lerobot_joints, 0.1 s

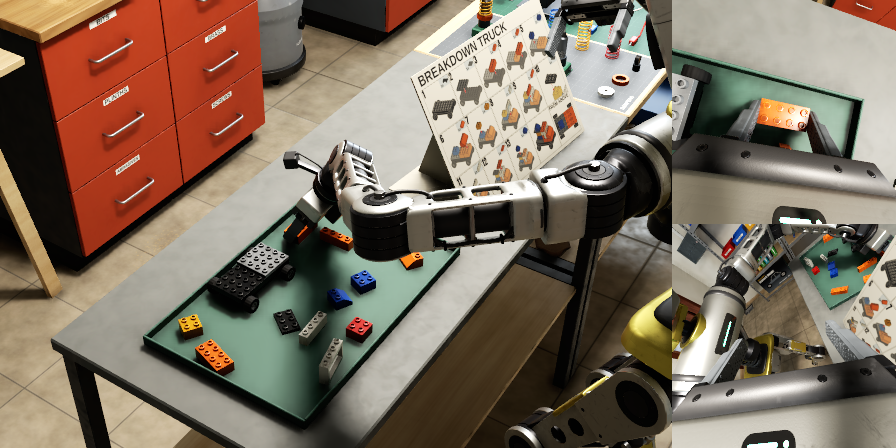R joints 69 39 -35 108 -48 89 -11, 325 -66 1171, -39 79 -48, 89 20 -40, 110. L joints 84 62 -102 95 -123 57 65, 546 375 863, 48 17 -86, 33 -94 0, 63. Torso joints 390. Base. Camera -611 1185 1989, 62 -48 -62, -61 -79 -1
{"right_j1.pos": 69.3, "right_j2.pos": 38.8, "right_j3.pos": -35.4, "right_j4.pos": 107.7, "right_j5.pos": -47.7, "right_j6.pos": 89.1, "right_j7.pos": -10.6, "right_grip.pos": 100, "left_j1.pos": 84.4, "left_j2.pos": 62.3, "left_j3.pos": -101.7, "left_j4.pos": 95.1, "left_j5.pos": -123.1, "left_j6.pos": 57.4, "left_j7.pos": 65.4, "left_grip.pos": 57, "t1.pos": 389.7, "forward.pos": 0.0, "left.pos": 0.0, "turn_left.pos": 0.0}

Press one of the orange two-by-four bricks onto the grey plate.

{"right_j1.pos": 69.3, "right_j2.pos": 38.8, "right_j3.pos": -35.4, "right_j4.pos": 107.7, "right_j5.pos": -47.7, "right_j6.pos": 89.1, "right_j7.pos": -10.6, "right_grip.pos": 100, "left_j1.pos": 86.9, "left_j2.pos": 63.6, "left_j3.pos": -100.0, "left_j4.pos": 96.5, "left_j5.pos": -121.8, "left_j6.pos": 62.6, "left_j7.pos": 67.4, "left_grip.pos": 45, "t1.pos": 389.7, "forward.pos": -0.2, "left.pos": 0.0, "turn_left.pos": 0.0}
